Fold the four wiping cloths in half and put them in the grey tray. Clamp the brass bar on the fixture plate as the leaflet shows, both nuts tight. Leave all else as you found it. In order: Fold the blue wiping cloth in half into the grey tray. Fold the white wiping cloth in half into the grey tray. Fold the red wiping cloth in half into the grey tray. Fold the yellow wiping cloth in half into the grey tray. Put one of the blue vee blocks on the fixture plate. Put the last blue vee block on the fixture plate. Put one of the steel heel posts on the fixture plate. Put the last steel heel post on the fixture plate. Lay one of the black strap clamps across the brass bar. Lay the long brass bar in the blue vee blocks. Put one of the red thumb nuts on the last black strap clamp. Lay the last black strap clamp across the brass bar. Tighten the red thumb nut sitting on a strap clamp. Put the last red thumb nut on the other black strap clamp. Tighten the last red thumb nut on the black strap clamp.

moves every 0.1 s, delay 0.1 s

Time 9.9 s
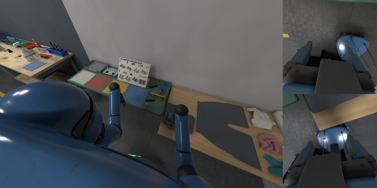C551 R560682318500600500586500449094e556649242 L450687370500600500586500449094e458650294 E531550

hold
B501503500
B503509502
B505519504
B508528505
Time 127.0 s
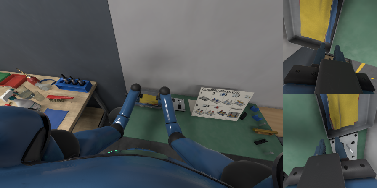C555 R543691358502598518519482597028e552645270 L493691366503598517490518402026e463646282 E509554

R502492490502513504500 L500492490501486496500
R502490490502516504503 L500491489501485495503
R502490489502517504500 L500490490501484495500
R503490489502516504503 L500490490501483495503
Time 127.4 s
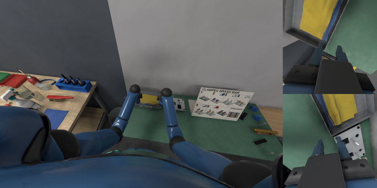C555 R544687354501598521541481589037e553647265 L493687362505598520512519403037e461647278 E509554

R503491489502516505500 L500490490501484495500
R503490490502516505503 L500491489500484495503
R503490489502516504500 L500491489501484495500
R503490489503517504503 L499490489501484495503
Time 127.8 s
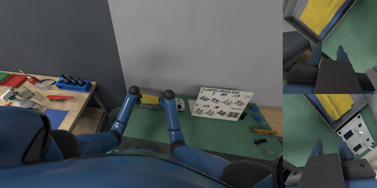C555 R546683350499597524563482576043e554649260 L493683358507597523538519409043e460649274 E509554

R503491489503517504500 L499490490501484495500
R503490489502516504503 L500490490501483495503
R502491489502516504500 L500491490501483495500
R503491490502516505503 L500490490501484495503
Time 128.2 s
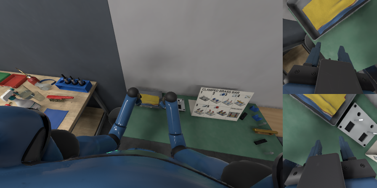C555 R547679345500596528581483557049e554650255 L493679353508596527561517422049e458650269 E509554

R503491489502516505500 L499490490500484495500
R503490489502516504503 L499490490501484495503
R503490489502516504500 L500491489501484496500
R503490489503516504503 L500491489501484496503
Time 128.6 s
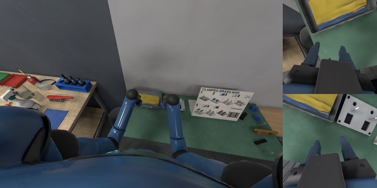C555 R548674340501595531593488534055e555651250 L492674348508595530579512440055e457651265 E509554

R503490489503516504500 L499490490501484495500
R503490489502517504503 L499490490501484495503
R503490489502517505500 L499490490501484495500
R503491489502516505503 L499490490501484495500
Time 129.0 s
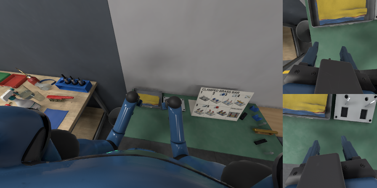C555 R550670335503594535599493509061e555652245 L492670344507594534592507462061e456652261 E509554

R503492491502514504500 L499492491500485496500
R503493492502512503500 L500493492500488496503
R502495494501509502500 L500495495501492497500
R501497496500505501500 L500497497500495499500
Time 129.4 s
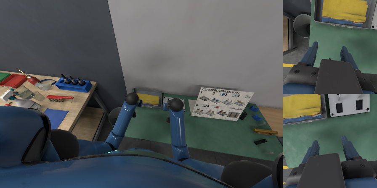C555 R551667331505593537599499489064e555653242 L492667340506593536598501481064e455652259 E509554

R500498499500502500500 L500498498500497499500
R500499500
hold
hold
L500500500
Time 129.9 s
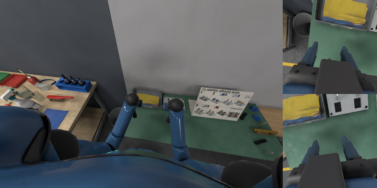C555 R551666331506593537599499485064e555653241 L492666340506593537599500485064e455652258 E509554

R500504500e500504499 L500504500e500504501
R500511500e500511499 L500511500e500511501
R500518500e500518499 L500518500e500518500
R500523500e500521498 L500523500e499521499
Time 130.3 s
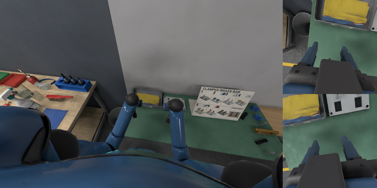C555 R551666331506593537599499486064e555652241 L492666340506593537599500485064e455651258 E509554

R500526500e500521497 L500526500e499521498
R500523500e500521498 L500523500e499521499
R500521500e500521499 L500521499e500521500
R500519500e500521500 L500519500e501521501
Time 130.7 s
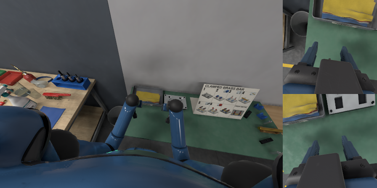C555 R551668331506593537599499486064e556652240 L492668340506593537599500485064e454651257 E509554

R500520500e500521499 L500520500e500521500
R500519500e500520500 L500520500e500520500
R500519500e500520499 L500520500e500520500
R500517500e500520500 L500517500e501520501
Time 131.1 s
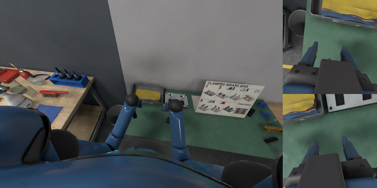C555 R551668331506593537599499486064e556652240 L492668340506593537599500485064e454651257 E509554

R500513500e500519503 L500512500e502519504
Re500511503 Le502511503
hold
hold
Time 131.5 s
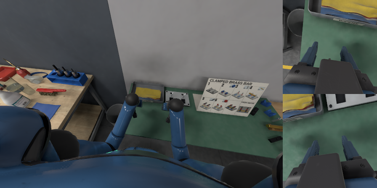C555 R551666331506593537599499486064e555653241 L492666340506593537599500485064e455652258 E509554

R500501499 L499501499
hold
hold
B500498500
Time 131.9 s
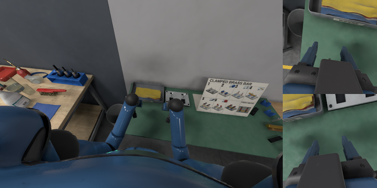C555 R551666331506593537599499486064e555653241 L492666340506593537599500485064e455652258 E509554

B500494500
B501489500
B501485500
B501480500
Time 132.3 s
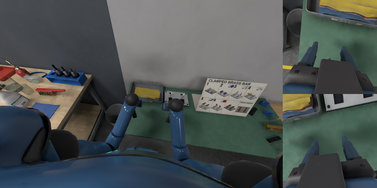C555 R552666331506593537599499486064e555653241 L492666340506593537599499485064e455652258 E509554

B501476500
B502472501
B502468501
B502464500
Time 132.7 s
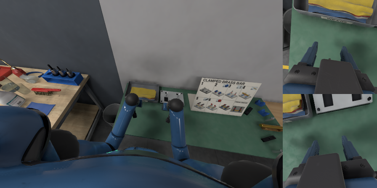C555 R551666331506593537599499486064e554653241 L492666340506593537599500485064e453652258 E509554

B502461500
B503457500
B503453500
B503450500
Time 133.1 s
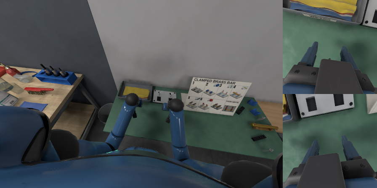C555 R551666331506593537599499486064e553653241 L492666340506593537599499485064e452652258 E509554

B503448501
B503445501
B503443500
B503441500
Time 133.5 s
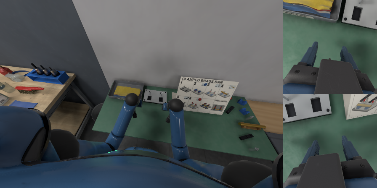C555 R551666331506593537599499486064e553653241 L492666340506593537599500485064e452652258 E509554

B504439500
B504437501
L501500500 B504436501
B503435500
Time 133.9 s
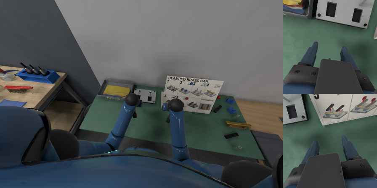C555 R551666331506593537599499486064e552653241 L492666340506593537599500485064e451652258 E509554

B503434500
B504434500
B504434500
B504434501
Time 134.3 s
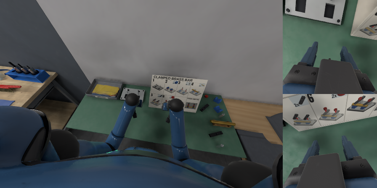C554 R551666331506593537599499486064e552653242 L492666340506593537599500485064e451652259 E509554

B504434501
B504435500
B503437500
B503438501
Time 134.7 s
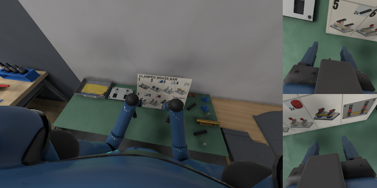C555 R551666331506593537599499486064e552653241 L492666340506593537599500485064e451652258 E509554

B504440501
B504442500
B503444500
B503446500
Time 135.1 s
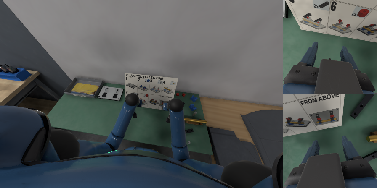C555 R551666331506593537599499486064e552653241 L492666340506593537599500485064e451652258 E509554

B503449500
B503452500
B502456501
B502460501
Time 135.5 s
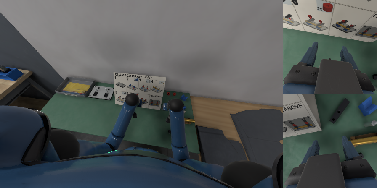C554 R551666331506593537599500486064e553653241 L491666340506593537599500485064e452652259 E509554

B502463500
B502466500
B502470500
B502475500
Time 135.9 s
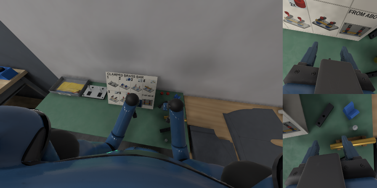C555 R551666331506593537599499486064e553653241 L492666340506593537599500485064e453652258 E509554

B501479500
B501483500
B501487500
B501492500
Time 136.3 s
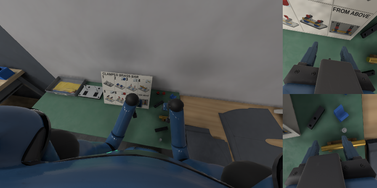C555 R551666331506593537599500486064e554653241 L492666340506593537599500485064e454652258 E509554

hold
hold
hold
hold
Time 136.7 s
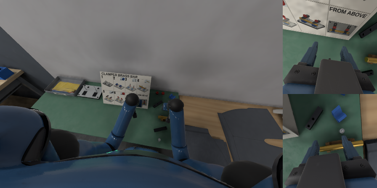C555 R551666331506593537599499486064e555653241 L492666340506593537599500485064e454652258 E509554

hold
hold
R502500503499498500500
R504500507499496499500
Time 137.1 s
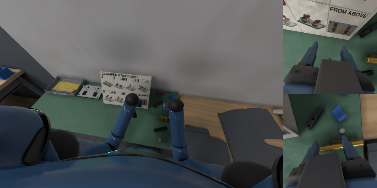C555 R551666331506593536599499486064e555653241 L492666340506593537599500485064e454652258 E509554

R506500512498494498500
R508501516496491498500
R511501521495488498500
R513501524495486497497
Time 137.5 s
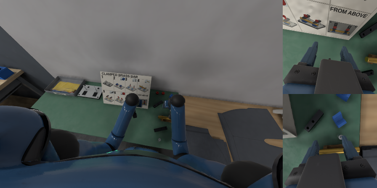C555 R554667337504594533600496497064e556652247 L492666340506593537599500485064e455652258 E509554

R514501526495486497500
R514501526495486497500
R514501525495486496500
R514501524495487496500
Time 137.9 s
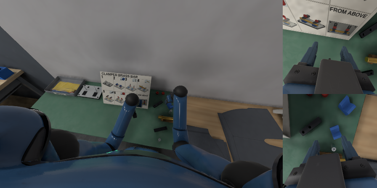C555 R560667348502597526598493520061e557649261 L492666340506593537599500485064e455652258 E509554

R514501524495487497500
R514501524495486497500
R513503523494486498500
R513504522494486499500
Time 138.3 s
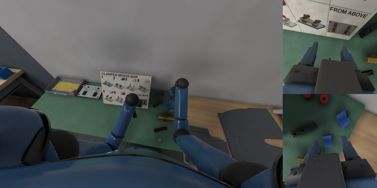C555 R566668359502598518591491541061e559643274 L492666340506593537599500485064e455652258 E509554

R512506521494486499500
R512507520494486499500
R512508519494487499500
R511509517494488500500
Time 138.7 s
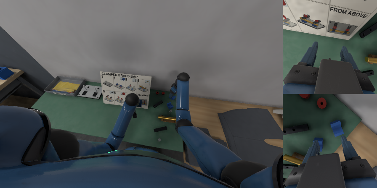C555 R572671368500600508580495560061e562636286 L492666340506593537599500485064e455652258 E509554

R509511514495489500500
R507512511497492500500
R505512507498495500500
R503512503
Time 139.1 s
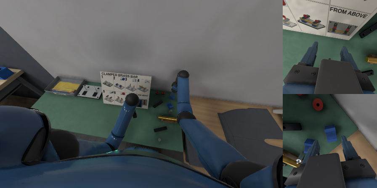C555 R576677374499600500571500571061e565629294 L492666340506593537599500485064e455652258 E509554

R501509501500499499500
R500506500
R499503500
hold
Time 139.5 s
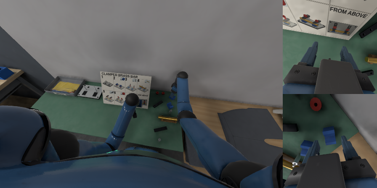C555 R576680374500600500569500572061e565628296 L492666340506593537599500485064e455652258 E509554

hold
hold
R500502500
R500504500
R500507499
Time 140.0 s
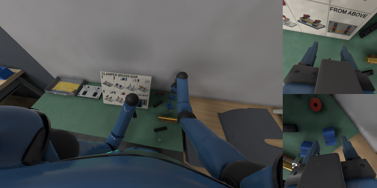C555 R576681375500600500569500572061e565628296 L492666340506593537599500485064e455652258 E509554

R500511499
R500513500
R500513500
R500512500
